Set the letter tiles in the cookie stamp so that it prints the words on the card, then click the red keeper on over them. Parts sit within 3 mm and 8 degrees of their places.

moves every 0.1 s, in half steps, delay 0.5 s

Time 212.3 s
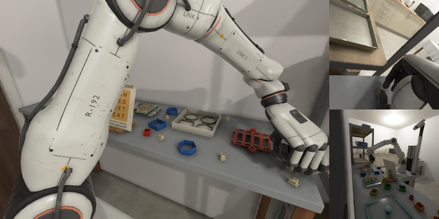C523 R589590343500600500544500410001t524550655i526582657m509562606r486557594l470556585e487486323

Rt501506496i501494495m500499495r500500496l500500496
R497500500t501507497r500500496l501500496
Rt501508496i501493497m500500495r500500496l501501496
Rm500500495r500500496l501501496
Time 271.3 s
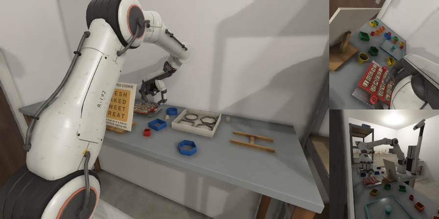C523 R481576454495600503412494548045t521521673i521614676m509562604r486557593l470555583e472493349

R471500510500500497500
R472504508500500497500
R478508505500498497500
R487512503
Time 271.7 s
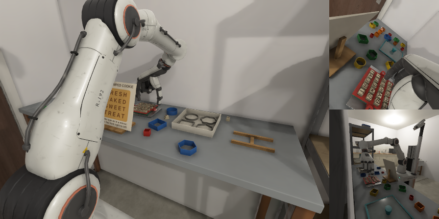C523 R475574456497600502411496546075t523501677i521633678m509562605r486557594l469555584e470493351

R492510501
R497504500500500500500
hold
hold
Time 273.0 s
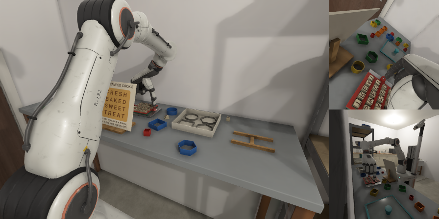C523 R468577459500600501411500545077t521499677i521634678m509562605r486557594l469555584e467494352

R503514497
R503518497t500507501i500494501m500500498r500500498l501500499
R503524497t500513501i500488501m500499495r500500496l501501496
R503528497t500516501i500485501r500500496
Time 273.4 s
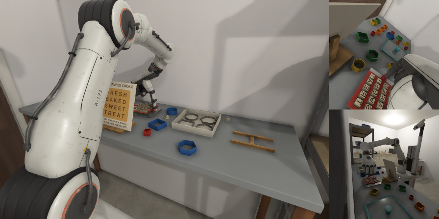C523 R468581459500600501411500546077t521499677i521634678m509562605r486557594l469555584e467494353

R503532497m500500495r500500496l501501496
R503532497i501485501m501500495r500500496l501501497
Ri501486501m501500496r500500496l501501497
Rt501514501i501487501m500500496r500501496l500501497
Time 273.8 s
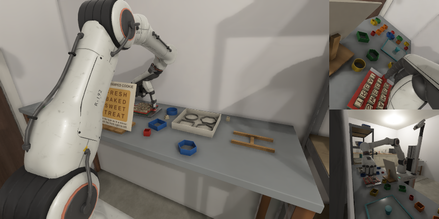C523 R468581459500600501411499546078t521498677i522633678m509562604r486557592l470555583e467494353

R503532497t500512501i500489501m500500496r499501496l500501497
Rt500511501i500491501m500500496r499501496l500501497
Rt500509501i500493501m500501497
R503522497t500507501i500495501m500500502r500500501l501499501
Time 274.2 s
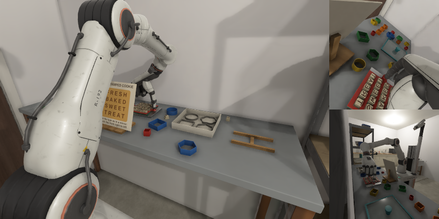C523 R468581459500600501411499546077t521498677i521632678m509561597r486557587l470557578e467494353

R503510497t500502500i500500501m500500509r500500505l500499502
R503498497500502500500t500493500i500509500m500498511r500499505l500499506
R501482498t500497500i500504500m499500509r500499510l500499505
R498458496t500492500i500508499m499501505
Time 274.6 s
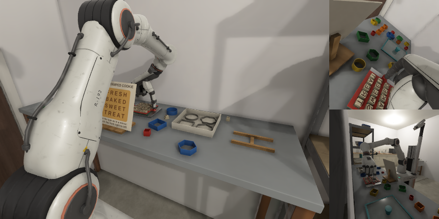C523 R468581459500600501411499546077t521498677i521632678m509561592r486558582l470558574e467494353

R495440488t501491499i501509498m500502503r500501504l500500502
R489430475t501491498i501509498r500501501l500500502
R485428469t500496499l500500502
R479432459l501500502
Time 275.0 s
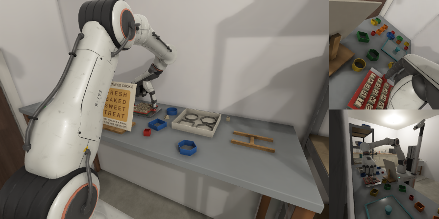C523 R469581459500600501411499546083t521495677i521638679m509560602r486557587l469557579e467494353

R477438452
R478450455l501499501
R481464460l500499501
R486478470497498500500l500499501
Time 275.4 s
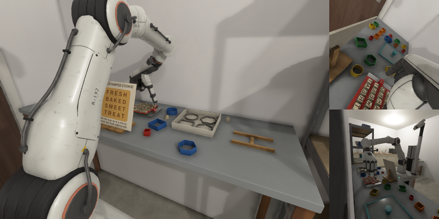C523 R467568456500600501412499547098t522485675i522648676m509562606r486557593l469557582e465489346

R491486479
R495494491
hold
hold
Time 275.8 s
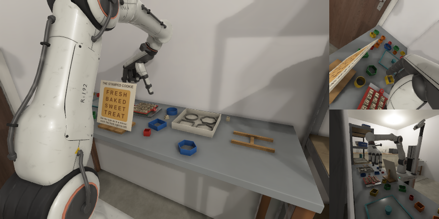C523 R462556447500600502412499547099t521485675i522649676m509562606r486557594l470556584e461483336

hold
hold
hold
hold
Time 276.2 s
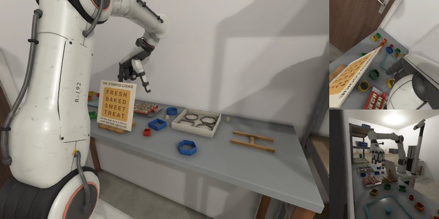C523 R460554444500600501411500546099t521485675i522649676m509562606r486557594l470555584e460482335

hold
hold
hold
hold
